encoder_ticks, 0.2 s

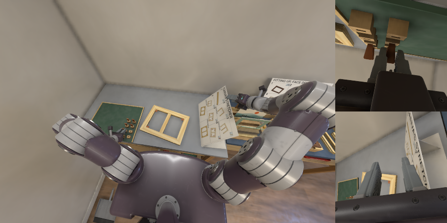R joints 34 17 29 97 -98 -46 -90, 525 -315 348, 69 39 -62, 4 -87 -50, 40. L joints 69 46 61 82 -63 -56 170, 325 418 60, 79 0 -61, 0 100 -1, 19. Torso joints 877. Base. Camera 12 11 881, 55 8 -83, 15 -99 0
2439,2240,2373,3149,930,1530,1020,40,2835,2577,2741,2984,1331,1405,3979,19,877,0,0,2048

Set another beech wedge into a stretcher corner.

2439,2240,2373,3149,930,1530,1020,40,2834,2569,2742,2991,1332,1405,3978,0,877,0,0,2048
